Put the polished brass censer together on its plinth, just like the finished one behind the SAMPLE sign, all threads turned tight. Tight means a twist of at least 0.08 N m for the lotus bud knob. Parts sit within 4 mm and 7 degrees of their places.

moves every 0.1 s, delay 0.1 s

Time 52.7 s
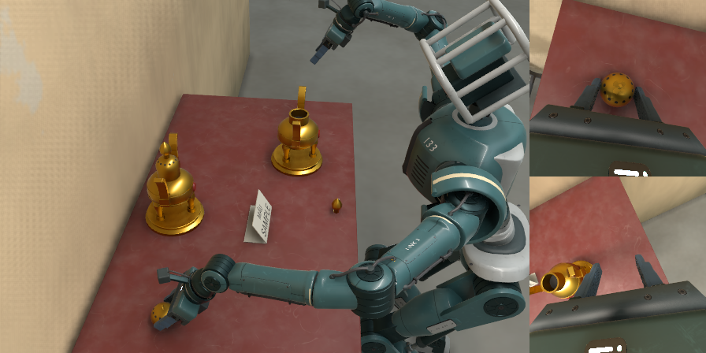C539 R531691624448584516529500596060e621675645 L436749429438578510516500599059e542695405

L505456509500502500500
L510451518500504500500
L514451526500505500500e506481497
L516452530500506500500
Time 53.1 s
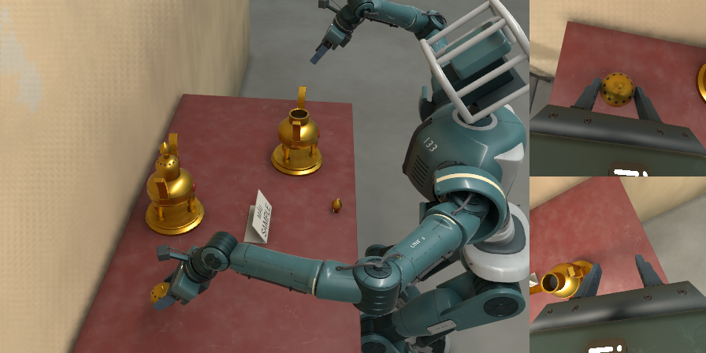C539 R531691624448584516529500596060e621675645 L438733433438577512519500598059e544690404

L516452531501506500500
L516453531501506500500
L516453530500506500500
L516453530500506500500
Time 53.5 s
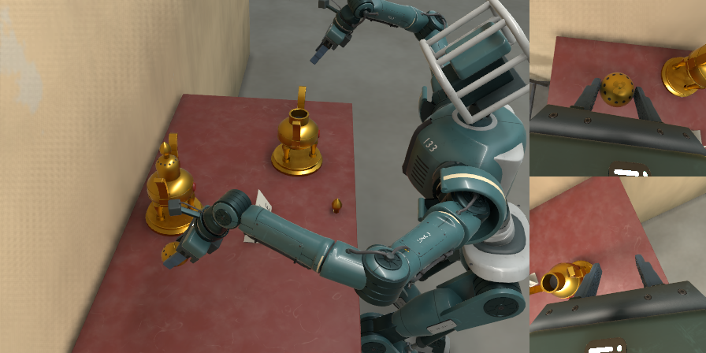C539 R531691624448584516529500596060e621675645 L445713446439577518527500596059e545683404

L517454532500506500500
L518455532500507500500e498479510
L518457535500507500500
L521463539500508500500
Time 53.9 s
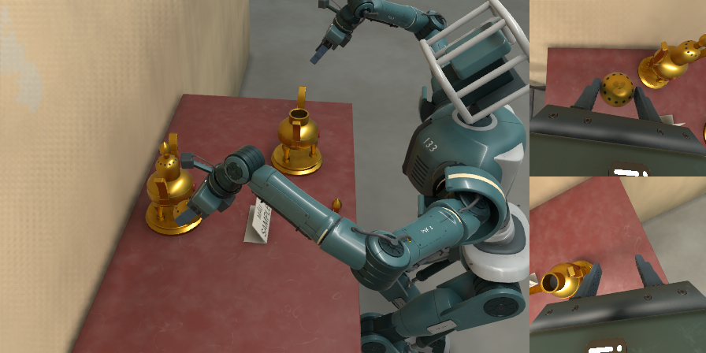C539 R531691624448584516529500596060e621675645 L452694458441577523536500593059e544675407

L524472545500509500500
L526483549500510500500
L527492551501510500500
L528498552501510500500
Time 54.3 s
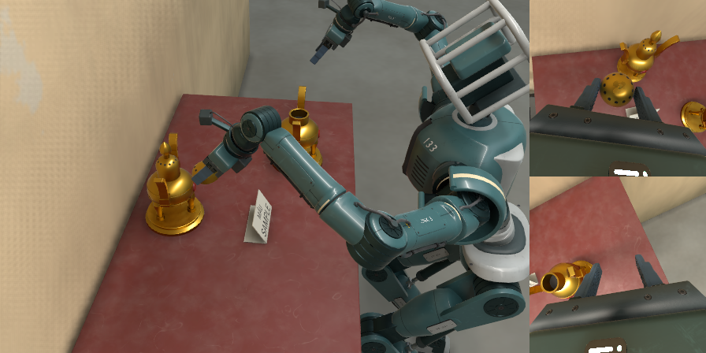C539 R531691624448584516529500596060e621675645 L462682476444577530547500588059e542669412

L529499552501510500500e494492513
L529499552500511500500e494490516
L529500552500511501500e493490518
L528500552500511500500
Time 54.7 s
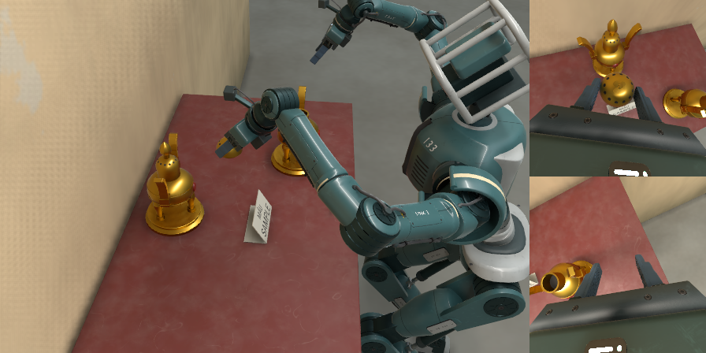C539 R531691624448584516529500596060e621675645 L473681498449577538560500580059e540666418

L528499552500510500500
L529499552500510500500
L529500552501511500500
L529502552501511500500
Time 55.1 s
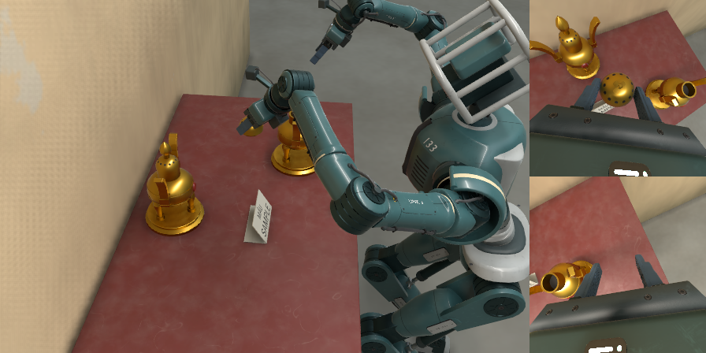C539 R531691624448584516529500596060e621675645 L485681519455577545571501571059e536662428

L529504551500510500500e493492531
L529508551500510500500e494493532
L528512550500510500500e494497533
L527517548500510500500e493501534
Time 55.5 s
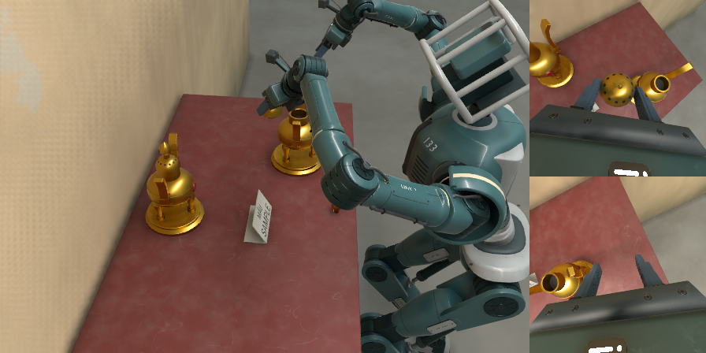C539 R531691624448584516529500596060e621675645 L497683541462577551581500559059e533659441

L527518548500510500500e494503534
L527519548501510500500e495504536
L526521546500510500500
L524523541500509500500
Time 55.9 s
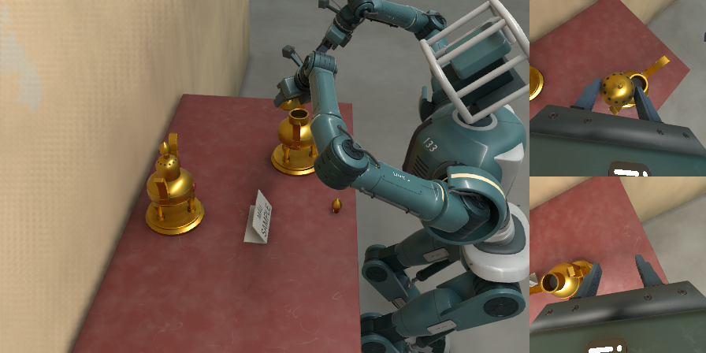C539 R531691624448584516529500596060e621675645 L509691561470577556588500547059e530660456

L520524534500507500500
L511522520501504500500
L504519508
L501511500
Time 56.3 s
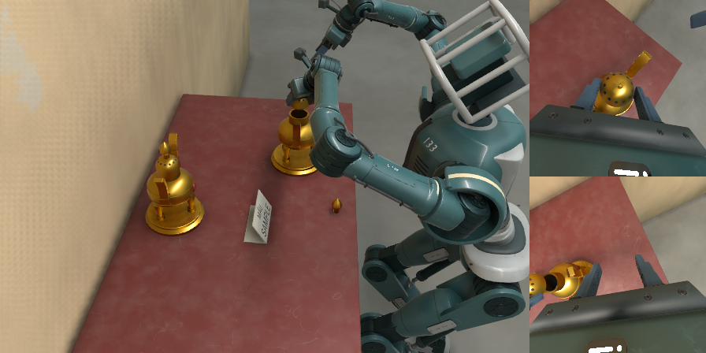C539 R531691624448584516529500596060e621675645 L517701575476578558593500538059e529664468

hold
hold
hold
L499501500
L499503500
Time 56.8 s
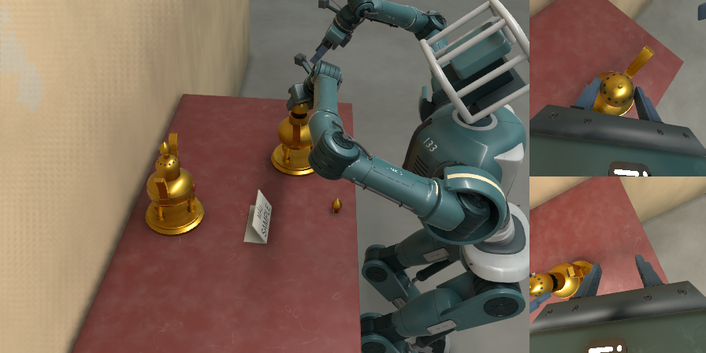C539 R531691624448584516529500596060e621675645 L517704575476577559593500537059e528665468

L499504500
L499505500
L499505500
L500505500
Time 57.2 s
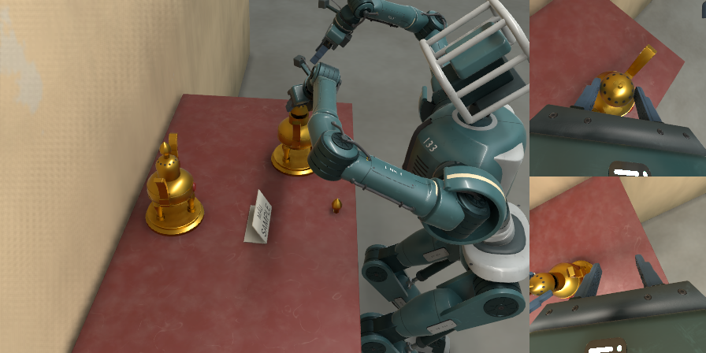C539 R531691624448584516529500596060e621675645 L517705576476577559593500537059e528666468

L500505500
L500506500
L500505500500501500500
L500503500
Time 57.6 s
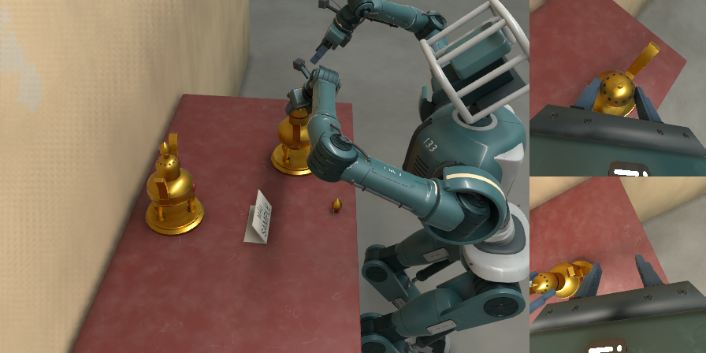C539 R531691624448584516529500596060e621675645 L516708576476577559593500537059e528667468

L500502500500500500500
hold
hold
L500501500500500500519
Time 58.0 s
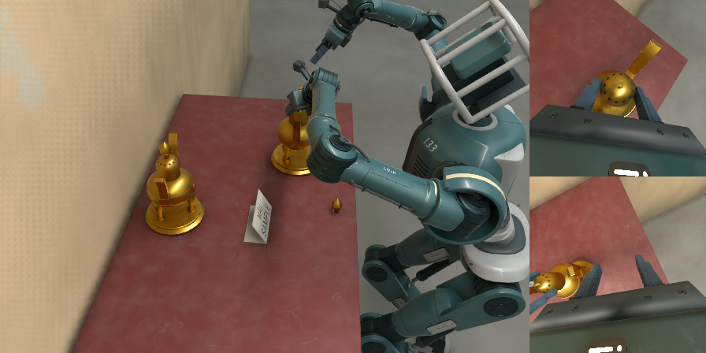C539 R531691624448584516529500596060e621675645 L516709576476577559593500537059e527667468

hold
hold
hold
hold
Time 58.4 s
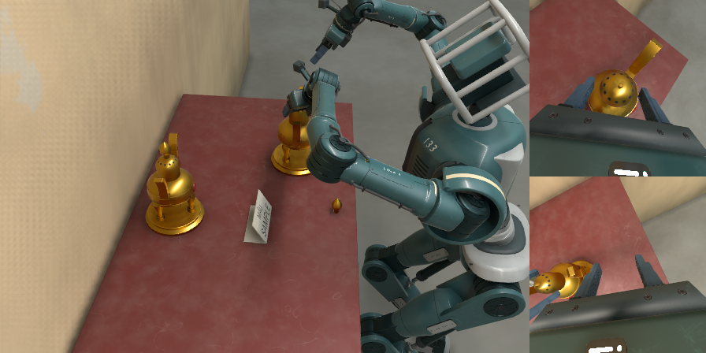C539 R531691624448584516529500596060e621675645 L516709576476577559593500537078e527667468

hold
R501503492500499499492 L502494495
R502507482500498497500 L504486489
R503513468500496495500 L507476481
R503518456499495493500 L508471474
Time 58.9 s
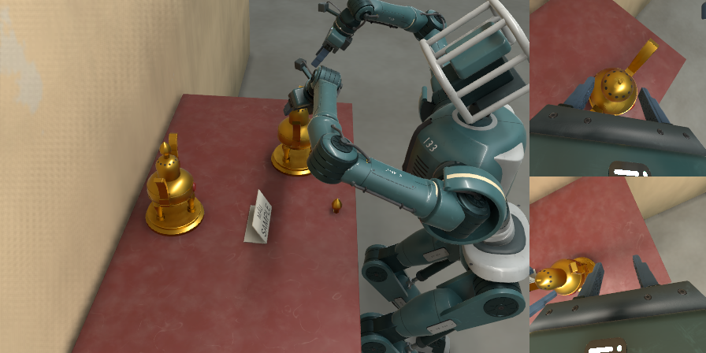C539 R531693619450585515528499596052e620675645 L518705573476577559593500537078e528666466

R504521448499494492500 L503473464499496500500
R505521446499494492500e477480490 L497481455499492499500e508486462
R505522446499494492500e475478487 L491490449499488499500
R505522446499494492500 L487496445499486499500
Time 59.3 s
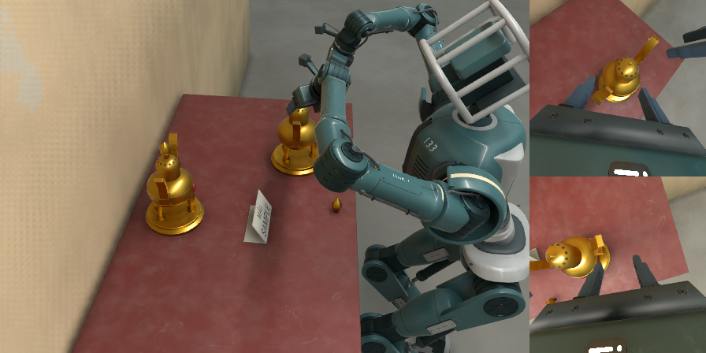C539 R533702598459591511519497598052e612669642 L518695557472578557590500544078e530661453

R505523446499494492500 L485498444498485498500
R505522446499493492500 L485498444499485498500
R505521446499493492500e463482475 L486498444499486498500
R505522446499494491500e461483471 L486498443498486499500
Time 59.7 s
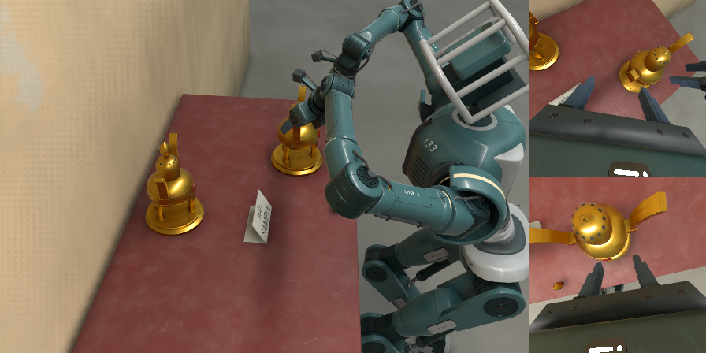C539 R536711576469595507510496599052e598661635 L512694534463579549579499562078e534660434

R505522446499494491500e460487468 L486498443498485499500
R506522446498494492500e460492466 L486498443499485499500
R506521446498494492500e461495463 L486498444499485498500
R506522446499493492500e462498460 L486498443498485498500
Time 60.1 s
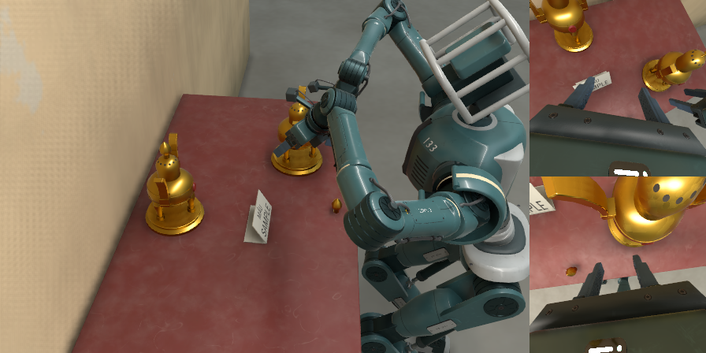C539 R538720554481598503501497600052e581655621 L506693510455580539564499577078e542663417

R506522447499493492500e463503458 L486498443498485499500
R507522447498494491500e466506457 L486498443499485499500
R507521449498495491500 L487498443499485499500
R507520452499495492500 L487498443499485498500
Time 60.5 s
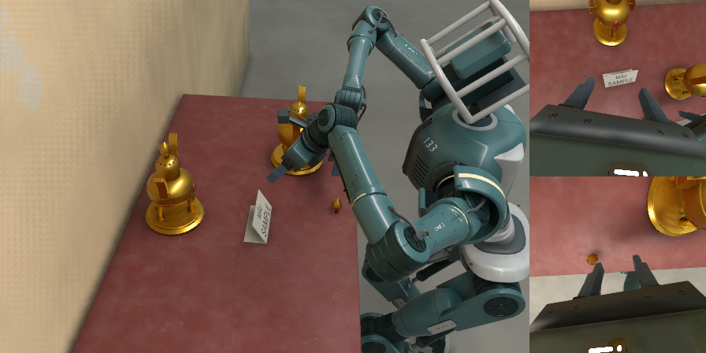C539 R541729532494600501492499600052e566655603 L501692486449582528546499589078e550668404

R506516463499495494500 L487497443498485498500
R504510475499497497500 L487497443498485499500e520511482
R502505488499499499500 L488497445498486499500
L489498448499486499500
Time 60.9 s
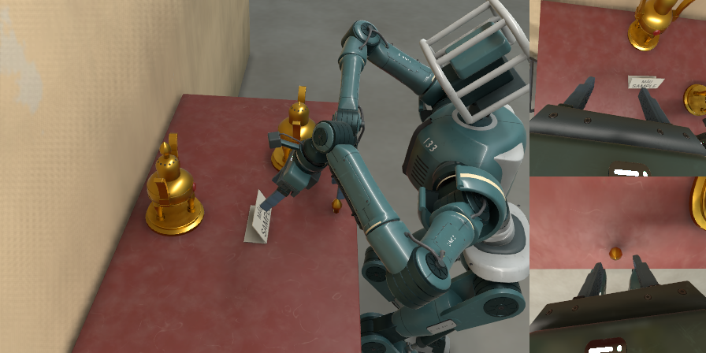C539 R543735518501600500487500599052e557659589 L495691463446583515526500596078e559674395

L491499460499489499500
L494499473499493499500
L497499487499497500500
hold
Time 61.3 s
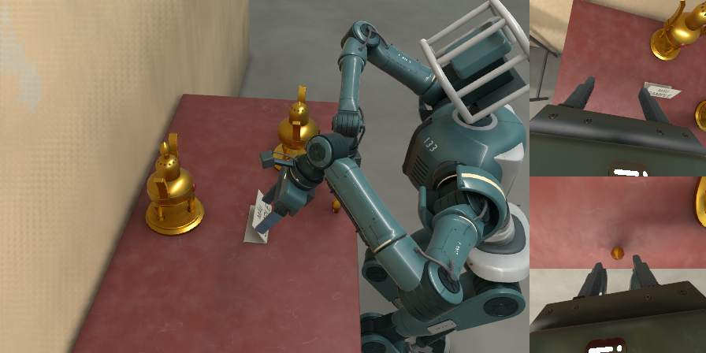C539 R544735518501600500487501599052e557660588 L492691448446584507513500599078e563678391

hold
hold
hold
R499507500500499499500
R499516500
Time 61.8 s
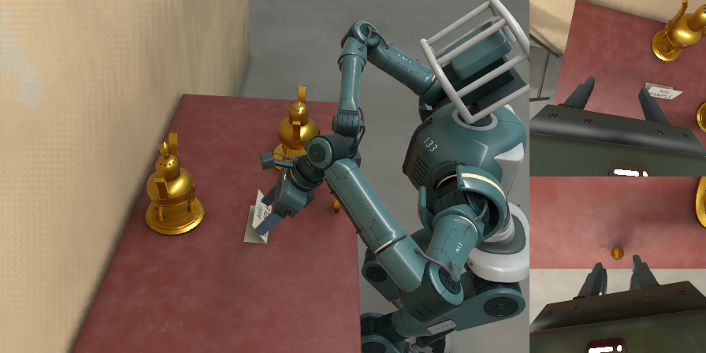C539 R543735518501600500487501599052e557659589 L492691447446584507513501599078e564679391

R499525500
R500528501
R500525500
R500520500
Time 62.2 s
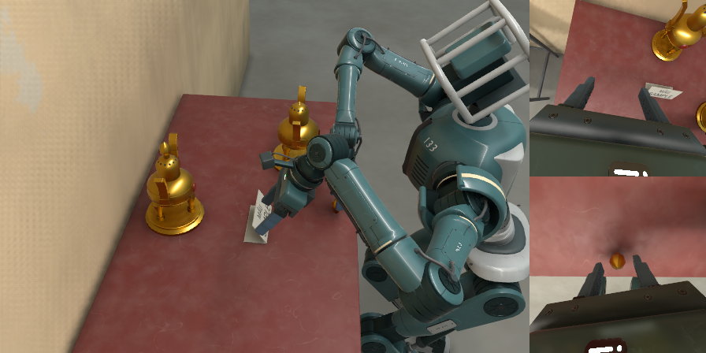C539 R543745518502600500486501599052e554664588 L492691447446584507513501599078e564679391

R500511500
hold
R500500500
R500500500500500500460
R500500500500500500460
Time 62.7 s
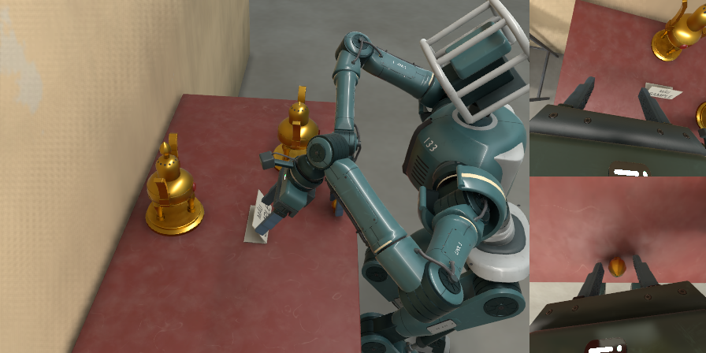C539 R543749518502600499486501599052e553666587 L492691447446584507513501599078e564679391

R500500500500500500460
R500500500500500500460
R500500500500500500467
hold
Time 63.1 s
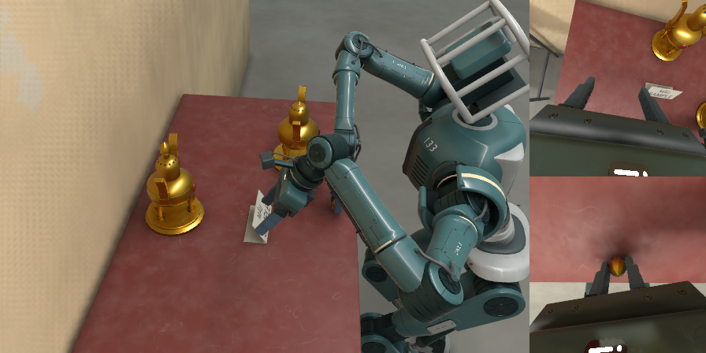C539 R543749518502600499486501599027e553666587 L492691447446584507513501599078e564679391

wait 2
R500492500 L501493506501500501500
R499482501 L503485513501501503500
R497469505 L507473525502502505500
R495460512 L510464533502502507500
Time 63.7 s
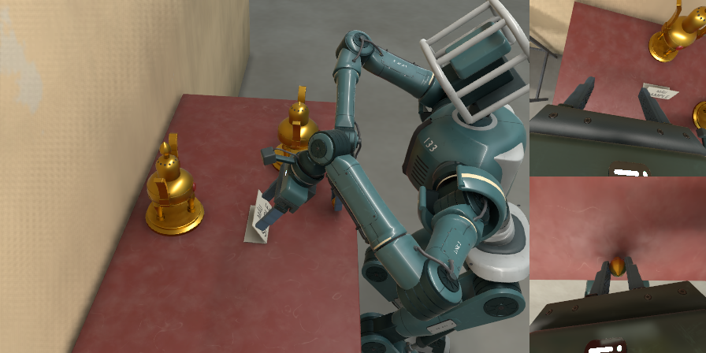C539 R543746518502600499486501599026e554665587 L492688450444583508514500599078e563677392

R490458524 L511458538502503508500e491473516
R485461535 L511457541503503509500e492471518
R482465540 L511458542503503509500e492471519
R481465540 L512461544503504509500e491473521
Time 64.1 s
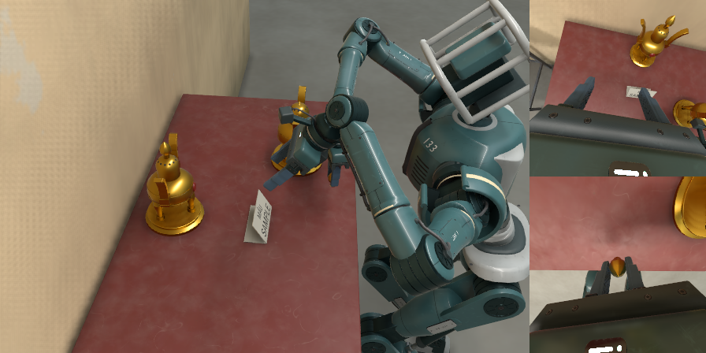C539 R539730527502600499486501599026e560660597 L497672465436576512517499598078e559667398

R482465540 L514468548504504510500e492474522
R482465541 L515476552504504511500e493476523
R482464541 L515485555504504512500
R482465541 L516492557504505513500
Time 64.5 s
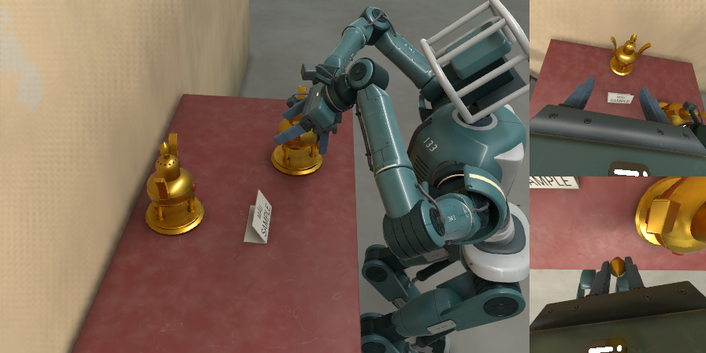C539 R531715543501600499486501599026e568657609 L502658484427565519523497597078e555656408

R482465540 L516496557504505513500
R482465540 L517497557504505512500e493479533
R482465539 L517497558504505512500e494478537
R483467537501500499500 L517497557504505512500e495479540
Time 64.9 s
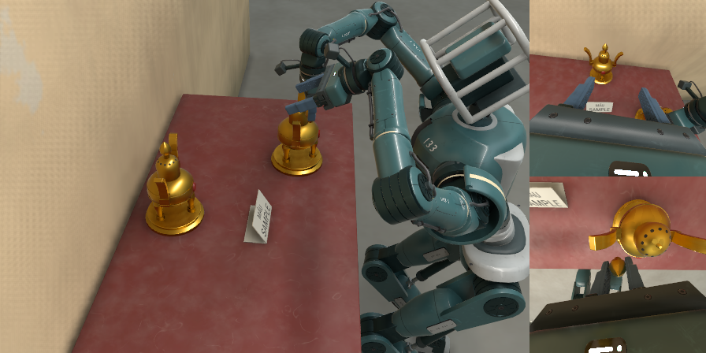C539 R523700560502600499486501599026e574656615 L509656508418550527530496595078e552647420

R486476531 L517501557504505512500e495481544
R490489522 L517506555504504512500e496484546
R494503512 L516516551504504511500e494489547
R497512505 L514527546504504510500e493495547
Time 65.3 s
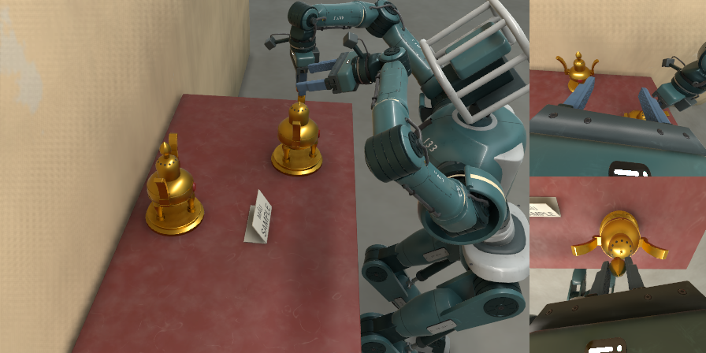C539 R517691573502600500485501599026e575655615 L516656532412533535536497593078e550639439

R499511500 L511539539503504509500e491501545
L510546533502503507500e491506546
R500500499 L509549528502502506500e491509547
L509550528502502506500e491513550
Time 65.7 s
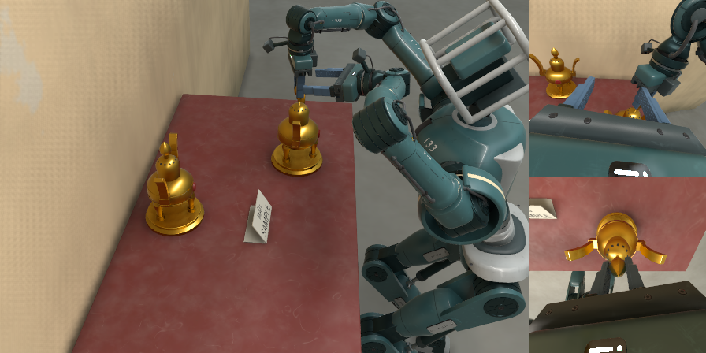C539 R517694574502600500485500599026e575657617 L521670549411520540541498591078e547639458

L509550528502503506500e493518552
L509549528502502506500e496522553
L508549527502502506500e499525552
L508546525501502506500e501527549
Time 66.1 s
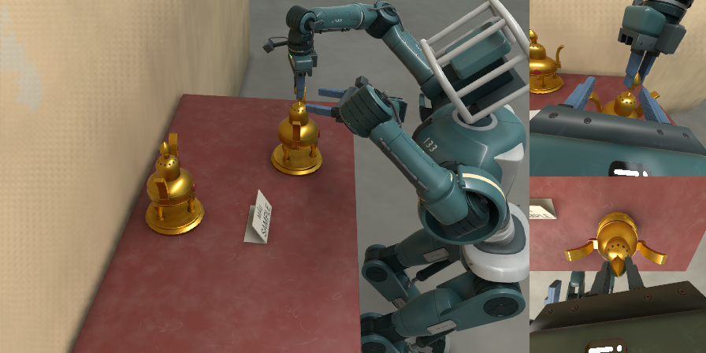C539 R517694574502600500485500599026e575657617 L525691560410511543543499590078e544646480

L507535519501502504500e502523537
L505523513501501503500e502516524
L502512506e502508511
hold
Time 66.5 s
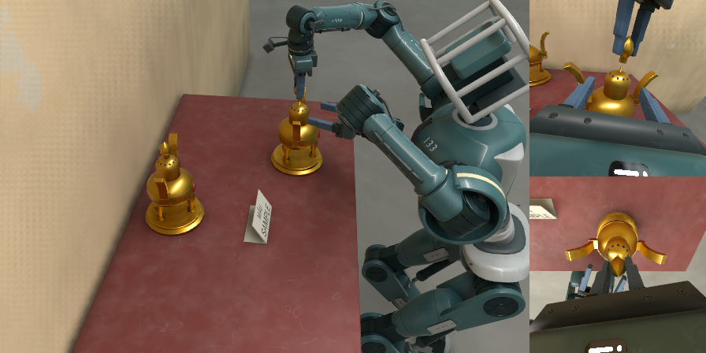C539 R517694574502600500485500599026e575656617 L527706569411504546546500589078e545655496

hold
hold
L495500502
L489501504
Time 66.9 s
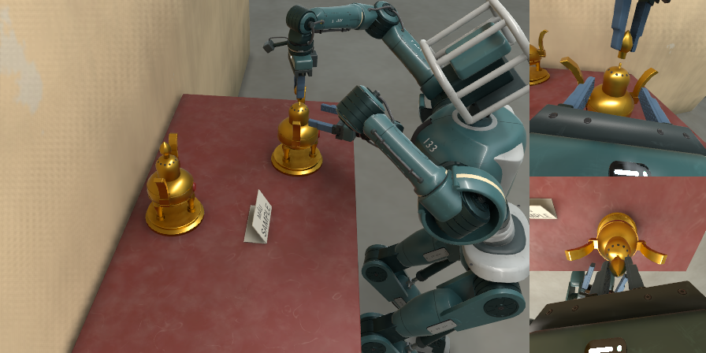C539 R517694574502600500485500599026e575657616 L528707569411503546546500589078e545656497

R501501500500500501500 L483501507499501500500
L480502509
R501501501 L479501510
L480501510
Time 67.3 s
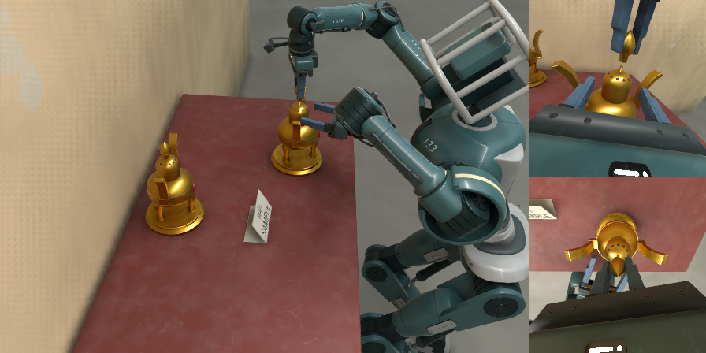C539 R517694574501600500485500599026e575657617 L521708572411504546546501589078e543657496

R501501500501500501500 L483500509
L487501507
hold
L498500501
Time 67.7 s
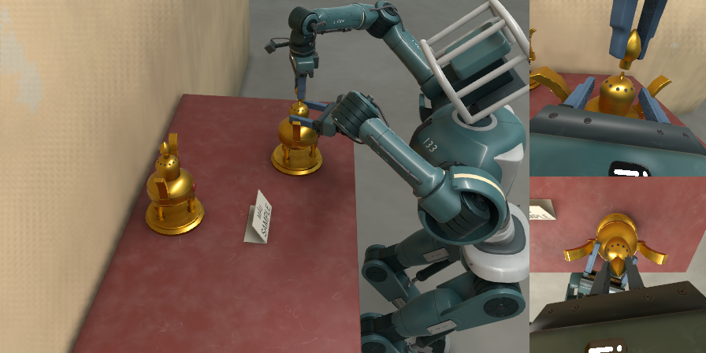C539 R517695574500600501485499599026e576657617 L514708575411504546546501589078e542659495

hold
L500499500500500500460
L500500500500500500460e502497501
L500500500500500500460
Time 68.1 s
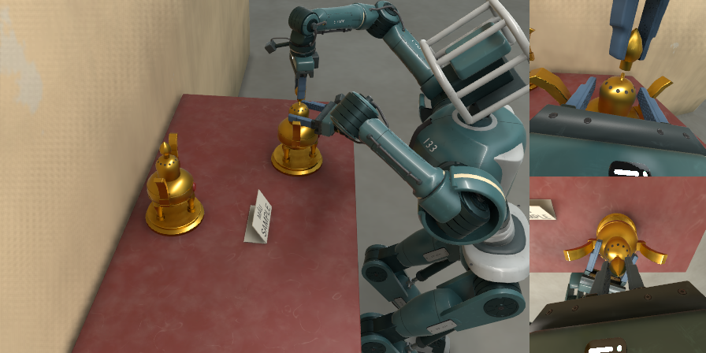C539 R517695574500600501485499599026e576657617 L514708576411504546546501589069e542659495

L501500500500500500460
L500500499500500500490
L500500499500500500490
L500500499500500500490
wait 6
R500501500
R499503499500501499500
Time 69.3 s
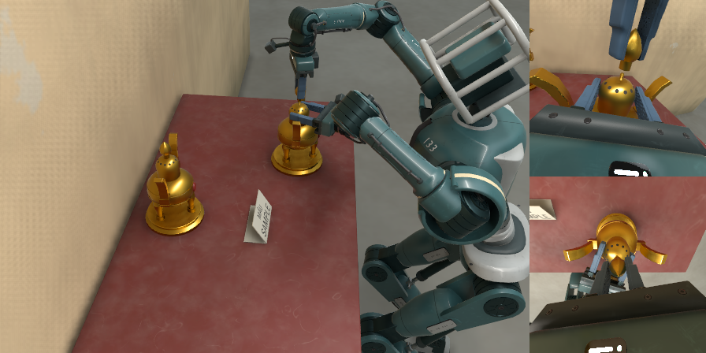C539 R517695574500600501485499599026e576657617 L514708576412504547547501588058e542658495

R499505499
R500505499
R500505500
R500505500
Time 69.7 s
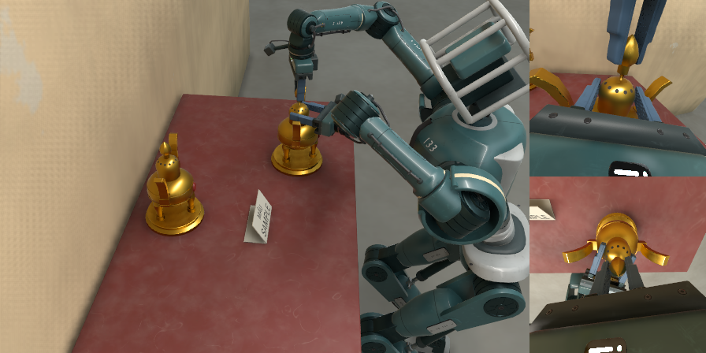C539 R517696574501600501486499599026e575657617 L514708576412504547547501588058e542658495

R500505500
R500504500
hold
R500502500
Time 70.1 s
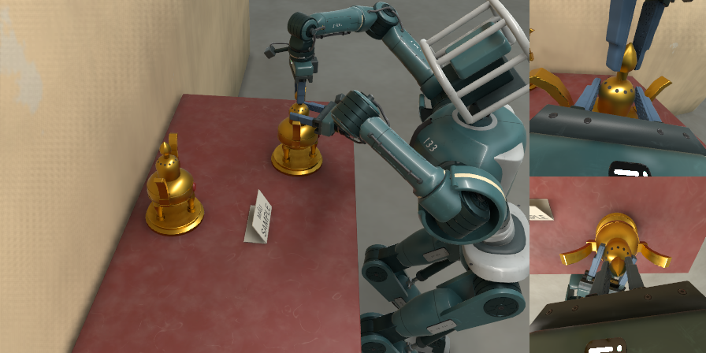C539 R517698574501600501486499599026e575658618 L514708576412504547547501588058e542658495

hold
hold
R500502500500513500500
R500502500500527500500
R500502500500539501500e504491497
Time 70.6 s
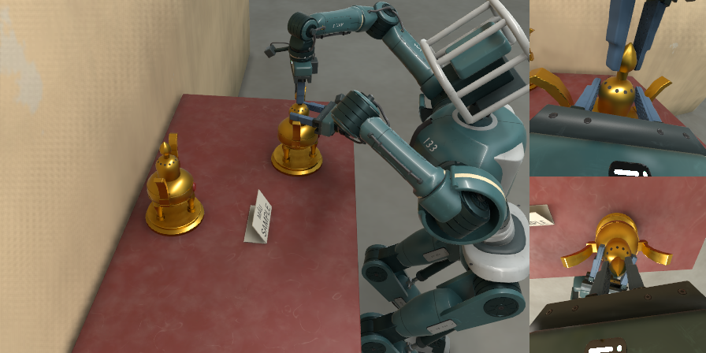C539 R517698574501600501498499600026e575658618 L514708576412504547547501588058e542658495

R500502500500546501500
R500502500500550501500
R500502500500551501500
R499501500500552501500
